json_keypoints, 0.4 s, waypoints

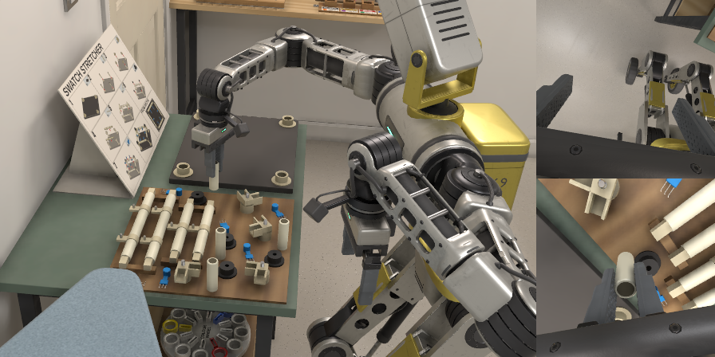R 435 -238 88, -1 1 -100, 59 81 0, 20. L 239 296 223, 0 0 -100, 0 -100 0, 110. Base. Camera 508 1121 920, -12 -84 -53, -99 11 5
{"right": {"points": [436.2, -238.8, 208.4, 423.5, -254.3, 88.4, 446.9, -222.0, 88.4]}, "left": {"points": [238.9, 295.9, 343.1, 239.0, 230.7, 223.2, 238.9, 360.7, 223.1]}, "base": [0.0, 0.0, 0.000]}

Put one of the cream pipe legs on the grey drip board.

{"right": {"points": [494.6, -321.2, 229.1, 487.6, -328.8, 109.1, 499.3, -312.6, 109.1]}, "left": {"points": [239.6, 294.7, 343.5, 239.6, 229.5, 223.5, 239.4, 359.5, 223.4]}}
